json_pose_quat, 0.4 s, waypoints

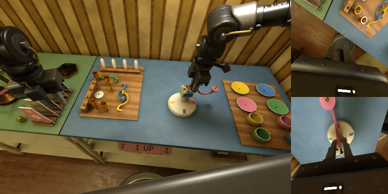R 487 -294 907, 0 -1 -100, -99 17 0, 22. L 411 234 1013, 0 0 -100, 12 -99 0, 28. Base. Camera 123 -12 1379, 59 -9 -80, -16 -99 0
{"right": {"position": [0.487, -0.294, 0.907], "rotation": [0.004, 0.644, -0.765, 0.005], "gripper": 0.022}, "left": {"position": [0.411, 0.234, 1.013], "rotation": [0.001, 0.998, 0.061, -0.001], "gripper": 0.028}, "base": [0.000, 0.000, 0.000]}

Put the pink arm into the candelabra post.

{"right": {"position": [0.484, -0.291, 0.940], "rotation": [0.005, 0.646, -0.763, 0.005]}}
